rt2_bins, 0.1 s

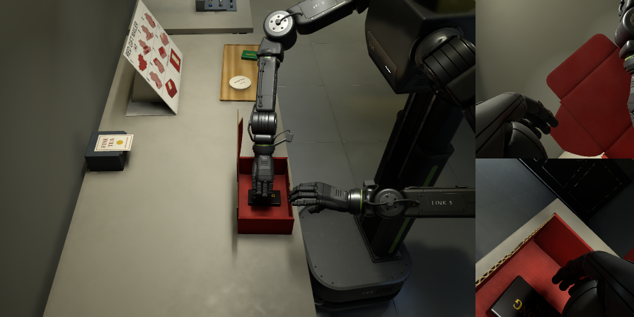R 448 134 54, 1 0 -100, 16 99 0, 66, tips 12 0 105, 17 79 106, 4 79 106, -10 79 103, -23 80 90. L 396 300 191, 62 -25 -74, -69 27 -67, 60, tips 12 -3 104, 17 -75 105, 3 -75 105, -10 -76 102, -23 -77 91. Base. Camera 656 892 991, -11 -69 -72, -99 15 1

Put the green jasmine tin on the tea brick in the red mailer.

0 127 123 141 128 128 113 27 128 128 128 128 128 128 128 128 128 128 128 128 128 128 128 128 128 128 128 128 128 64 128 128 128 128 128 128 128 128 128 128 128 128 128 128 128 128 128 128
